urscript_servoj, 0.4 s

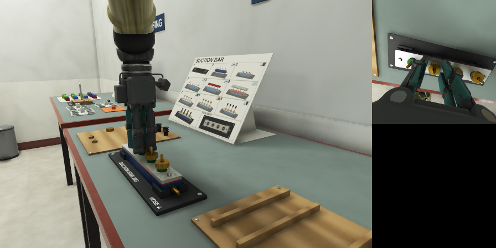R joints 121 42 49 117 -77 -64 -107, 653 -181 849, 0 -1 -100, -16 -99 1, 34. Torso joints 552. Camera 422 -679 1019, 57 79 -24, 81 -59 -2
servoj([2.1091, 0.7398, 0.8538, 2.0423, -1.3467, -1.1216, -1.8731])
rq_move(177)
set_torso([0.552])

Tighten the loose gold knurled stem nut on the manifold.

servoj([2.0662, 0.7674, 0.9083, 2.0427, -1.3713, -1.1605, -2.6276])
rq_move(254)
set_torso([0.553])
